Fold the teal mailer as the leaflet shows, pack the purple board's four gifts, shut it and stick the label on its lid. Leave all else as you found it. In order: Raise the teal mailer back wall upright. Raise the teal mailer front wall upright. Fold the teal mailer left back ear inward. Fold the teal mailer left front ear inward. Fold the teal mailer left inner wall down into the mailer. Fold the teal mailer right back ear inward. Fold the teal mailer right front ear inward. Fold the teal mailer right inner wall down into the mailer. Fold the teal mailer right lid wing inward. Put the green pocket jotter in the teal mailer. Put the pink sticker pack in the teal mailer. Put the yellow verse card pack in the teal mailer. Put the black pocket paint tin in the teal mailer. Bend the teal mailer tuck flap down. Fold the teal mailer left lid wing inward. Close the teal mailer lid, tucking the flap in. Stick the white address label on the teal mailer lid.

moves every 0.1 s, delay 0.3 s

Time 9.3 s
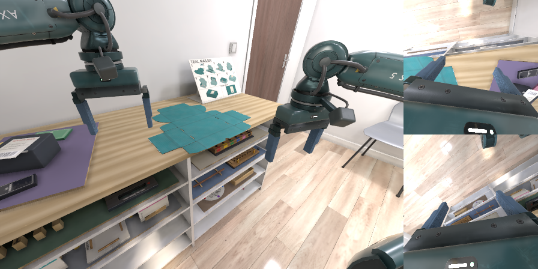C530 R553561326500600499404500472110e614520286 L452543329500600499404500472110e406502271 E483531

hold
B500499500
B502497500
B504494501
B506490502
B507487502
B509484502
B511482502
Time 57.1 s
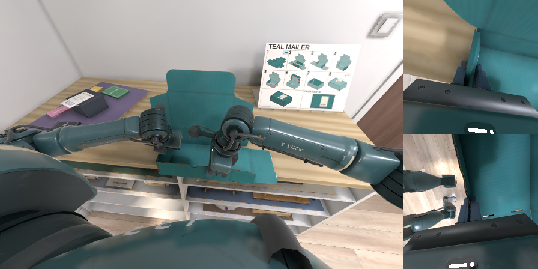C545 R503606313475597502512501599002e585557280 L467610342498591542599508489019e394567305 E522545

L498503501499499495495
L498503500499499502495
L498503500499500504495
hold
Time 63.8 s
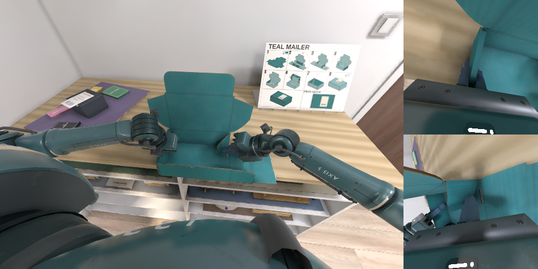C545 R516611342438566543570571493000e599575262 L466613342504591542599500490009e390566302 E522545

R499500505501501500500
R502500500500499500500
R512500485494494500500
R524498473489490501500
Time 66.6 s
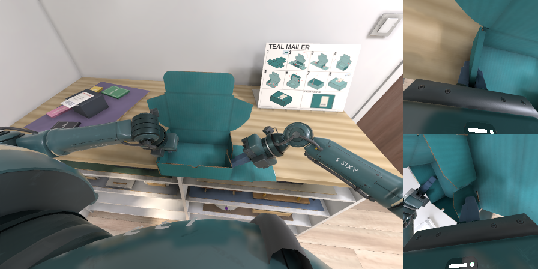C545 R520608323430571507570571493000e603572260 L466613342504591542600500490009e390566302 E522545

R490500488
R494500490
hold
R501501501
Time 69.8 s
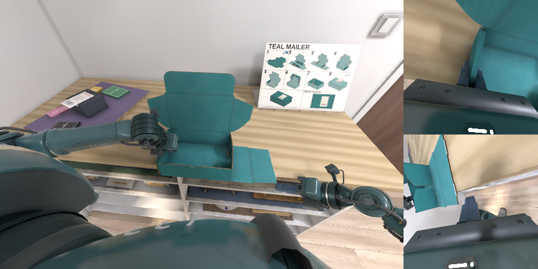C545 R559622310439564546570571493000e623570219 L466613342505591542599500490009e390566302 E522545

R494477520500500500507
R495481531500500500514
R497485536
R496487532500500501523
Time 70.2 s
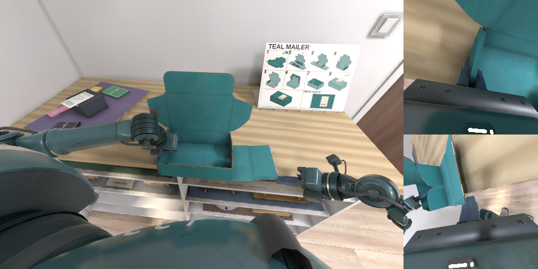C545 R557611314440565547571571493005e623567223 L466613342504591542600500490009e390566302 E522545

R490483525501500507500
R483480517501500512519
R479482512501501512500
R476487508501501509519
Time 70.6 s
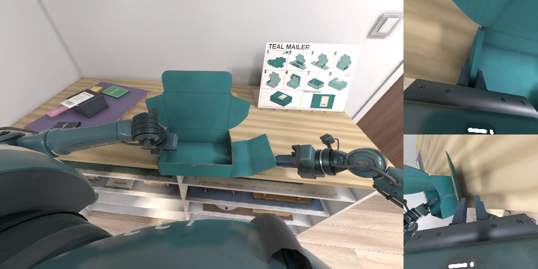C545 R556605326439564546570571493023e621569233 L466613342503591542600500493010e391566302 E522545

R475491506
R474491505501500501517e496497514
R472494505501500499500
R469497504500500496505
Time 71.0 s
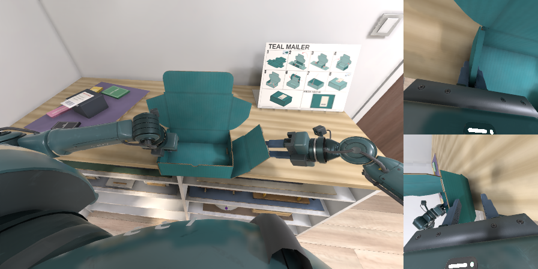C545 R547597332430553547557582494055e617571239 L466613342504591542600500491009e390566302 E522545

R468500503499500494500
R468504504499500493500
R471508504499500490500
R476510503499500486494
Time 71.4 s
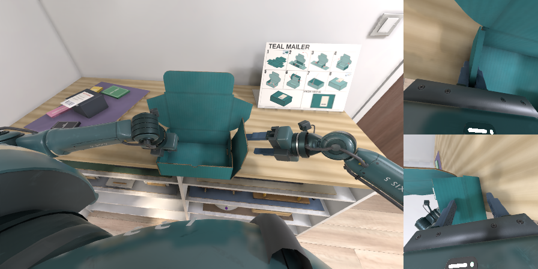C545 R536595334431554548559580495069e615570245 L466613342504591542600500490009e390566302 E522545

R482510502498500483500
R487509502498500481491
R493509502498500481500
R496510502498500481500
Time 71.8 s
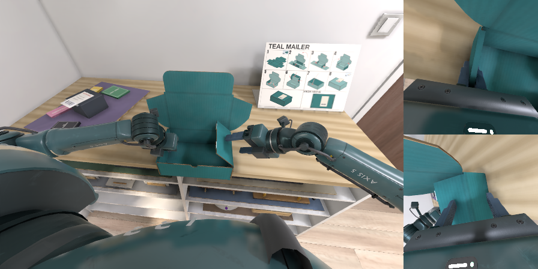C545 R523598335442567546573568493065e607567259 L466613342504591542600500490009e390566302 E522545

R497511502498500482500
R498511502498500482494
R500513501498500481500e480486520
R501514501498500481491
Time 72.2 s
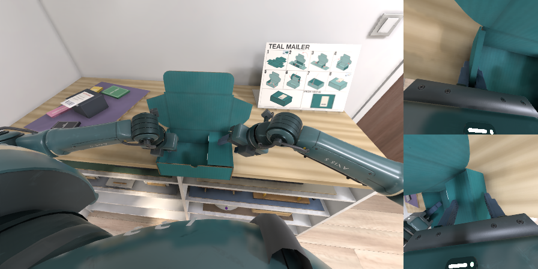C545 R520602336463582544589545492060e599562269 L466613342504591542600500490009e390566302 E522545

R501515501499500482500
R503515501499500483491
R507509500498500482500
R508503500498500481486
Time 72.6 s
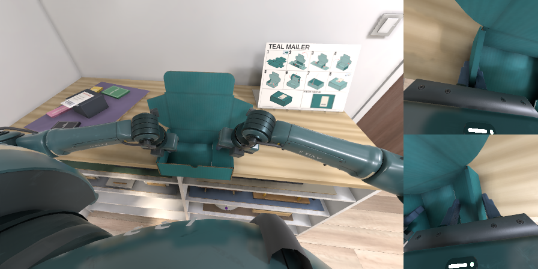C545 R519606337484589542597522491046e593558276 L466613342504591542600500490009e391566302 E522545

R509501500498500481500
R509500500499501484490
R509503499499501488490
R508505500499501492490
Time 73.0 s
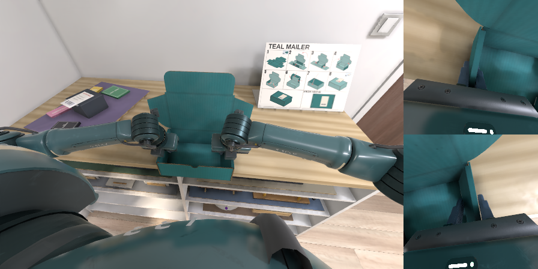C545 R521610337511591540599492491030e581553283 L466613342505591542600500490009e390566302 E522545

R505504500499501498490
R504503500499501504490
R502503499500500508491
R502503499501500510492
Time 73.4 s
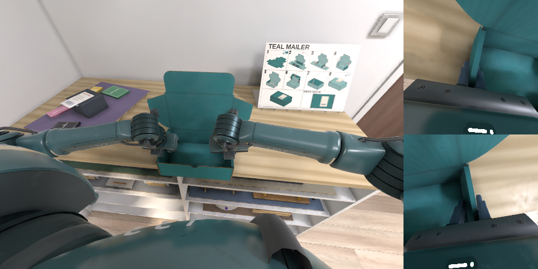C545 R523610337518590540598484491025e580553283 L466613342505591542600500490009e390566302 E522545

R502503500501501511494
R502502500500501509495
R502502500500500503495 L499501501
R502502500499500498495
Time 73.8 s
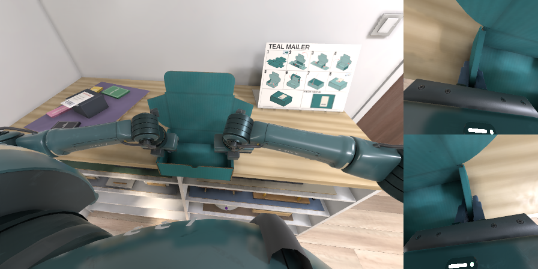C545 R523610336504591541600500491009e588556279 L466613342505591542599500490009e391566302 E522545

hold
hold
R503508500502500499506
R503515500504501499500
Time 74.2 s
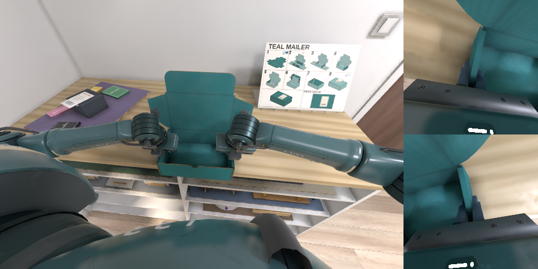C545 R523610336503591541600501490008e588556279 L467613342505591542599499490009e391566302 E522545

R503520500504501499506
R504524499501501499506
R503524499
R503524499
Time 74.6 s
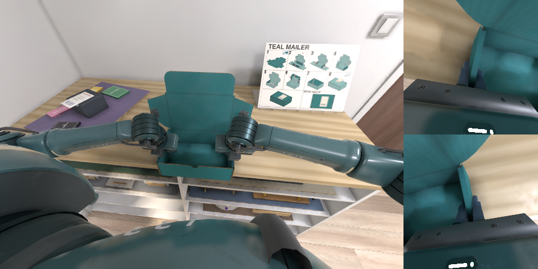C545 R523611337504589545600501490009e588557279 L467613342505591542599500490009e391566302 E522545

R504523500
R504521501502501499510
R503516501502501499506
R502508503503501500510
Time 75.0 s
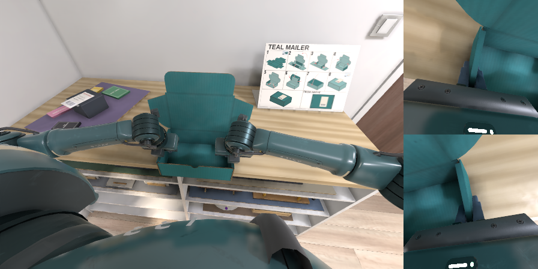C545 R523613337504590543600500490009e587558279 L467614343505591542600500490009e391566302 E522545

R501502504504501500500
R500497504504500500500
R500497503503500500500
hold
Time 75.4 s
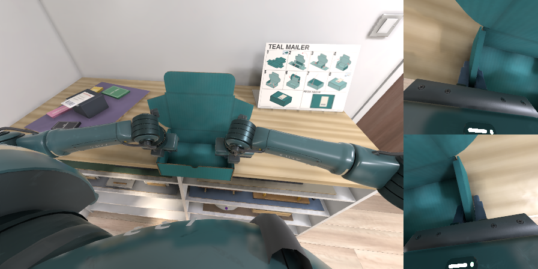C545 R523614336504592539599500489023e587558279 L467613342505591542599500490009e391566302 E522545

hold
hold
hold
R499486497 L499500501
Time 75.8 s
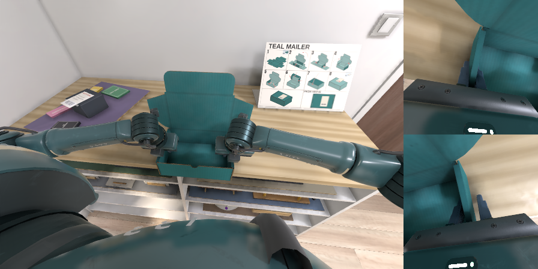C545 R524613336505591541599500489028e587557279 L466613342505591542599500490009e390566302 E522545

R499472493e505483502 L499500502
R500463491
R504460492500500500472
R514465496502496501500
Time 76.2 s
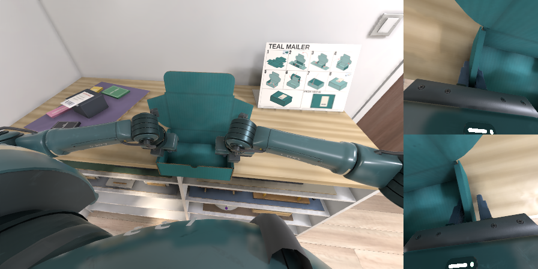C545 R523609335504591542599500489028e588554279 L466613342505591542599500489009e390565302 E522545

R523474500504491503500
R529478504508482507500
R530481506511473510500
R530485509513469511500
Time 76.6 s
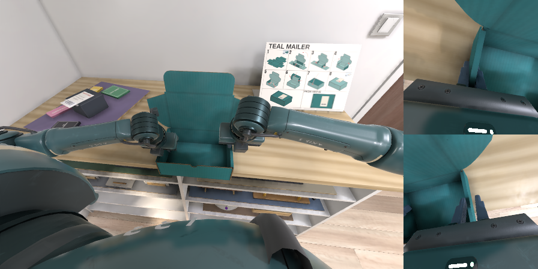C545 R527593333502590544600501494011e597547276 L466613343505591542599500489009e390565302 E522545

R530489514513470511500
R527493517512473510500
R524496518512475509500
R518497520512475509500
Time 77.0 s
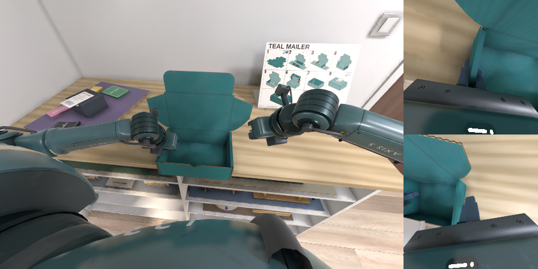C545 R539586335473581552595513529000e612548261 L466613343505591542599500490009e390565302 E522545

R508497524512474509500e487528508
R497498525513473509500e475532521
R482500521513471510500e466527530
R472500517514470510500 L499501500
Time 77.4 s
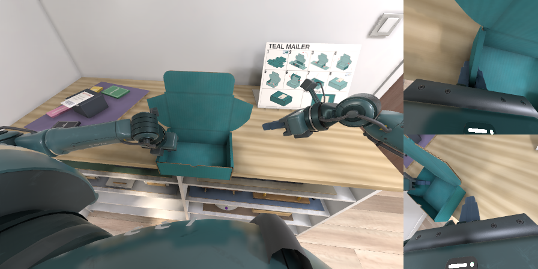C545 R550583345439563548571517569000e615558253 L466613343505591542599500490009e390565302 E522545

R469500514513472509500
R471500512512474509511
R479500502509482507500
R491500488504492503528
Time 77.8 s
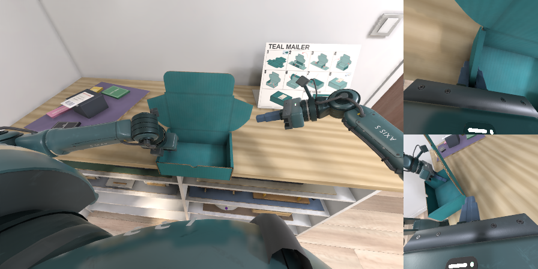C545 R543582353416546529537510592000e604566264 L466613343505591542599500490009e390565302 E522545

R497501483
R495501486500501499525
R490501490
R484500493500500500513
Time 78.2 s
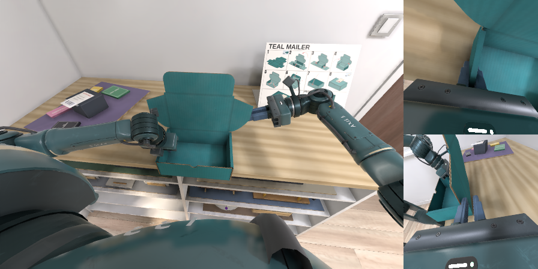C545 R534582352406534510510500599021e593567271 L466613343505591542599500489009e390565301 E522545

R479500495
R476500497500500500495
R475501500
R476501503500500500488
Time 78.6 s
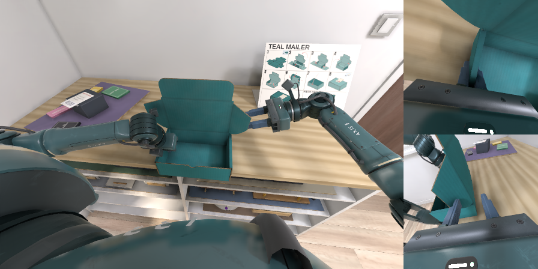C545 R530582348407534510511500599048e595570269 L466613343505591542599499489009e389565301 E522545

R479501505
R481500506500500500482
R484500507
R486500506500501500477
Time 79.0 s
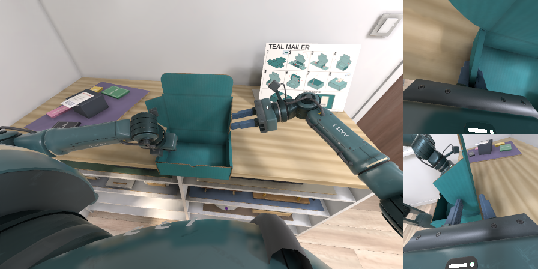C545 R520582348407534510510500599031e591571271 L465613343504591542600499491009e390565301 E522545

R490501507
R492501507
R493501506
R494502504500501500515
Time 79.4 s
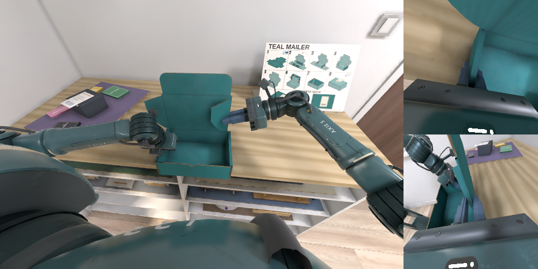C545 R515581351407534510511500599007e587570274 L465613343505591542600499490009e389565301 E522545

R495502500
R498502496500502500528
R507501494
R512500492500501500517
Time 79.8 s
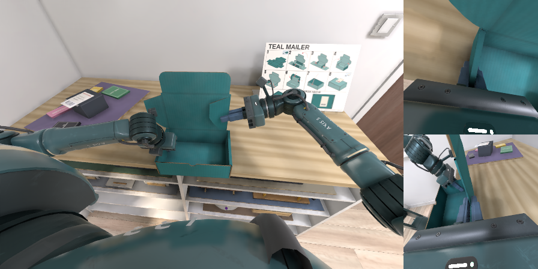C545 R514581352406534508509500600011e585569275 L465613343505591542600499491009e390565301 E522545

R521500492
R534500492
R531500494
R515500497
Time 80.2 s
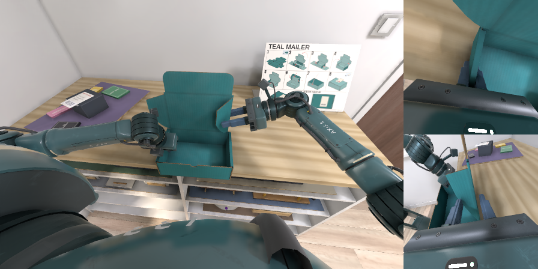C545 R517582349406534510510500599041e591571271 L466613343504591542599500490009e390565302 E522545

hold
hold
hold
hold
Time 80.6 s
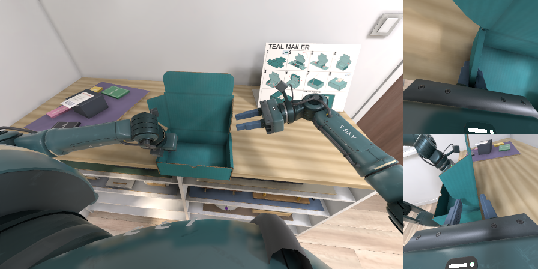C545 R526582347406534510511500599041e594571269 L466613343505591542599500490009e390565302 E522545

hold
R512500498500500500494 L499498502500501500500
R523500495 L497495505500502500500
R528499492 L490494514
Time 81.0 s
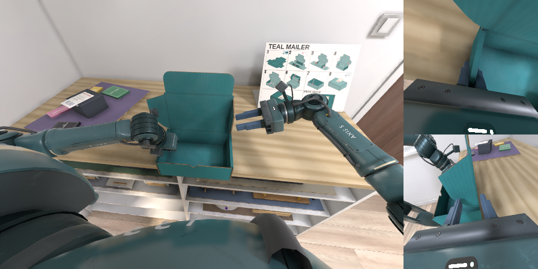C545 R526582347406534510510500599041e595571269 L466613343505591542599500490009e390565302 E522545

R526498490498502499500 L481494524
R525498489492509494500 L476495528
R524498486486517490500 L476496529
R523497483482521487500 L476498529501500500500
